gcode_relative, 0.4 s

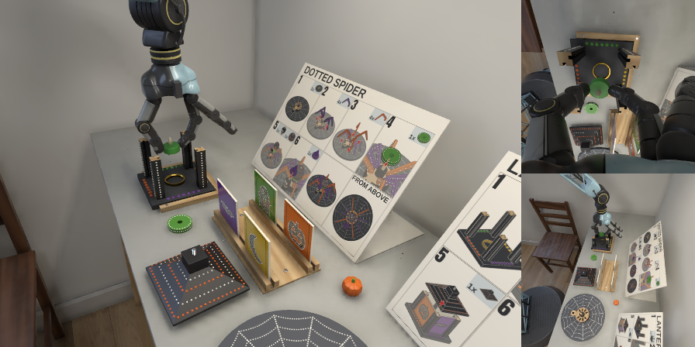R 781 257 124, 3 -2 -100, 92 -40 3, 30, tips 0 -44 176, 30 123 159, 0 10 176, -30 125 157. Base. Camera 317 -330 479, 69 51 -52, 61 -79 3

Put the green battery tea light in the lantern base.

G91 G1 X-1.0 Y0.5 Z-46.7 A-0.1 B0.2 C0.1 S15.7
